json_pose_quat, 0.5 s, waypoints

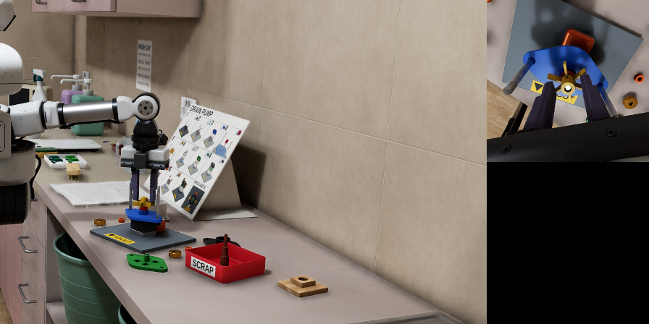R 635 214 1022, 1 -1 -100, 78 -63 1, 32. Base. Camera -60 -1390 1434, 51 84 -18, 86 -51 6
{"arm": {"position": [0.635, 0.214, 1.022], "rotation": [0.004, 0.903, 0.429, 0.003], "gripper": 0.032}, "base": [0.000, 0.000, 0.000]}

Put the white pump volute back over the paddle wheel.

{"arm": {"position": [0.643, 0.228, 1.081]}}
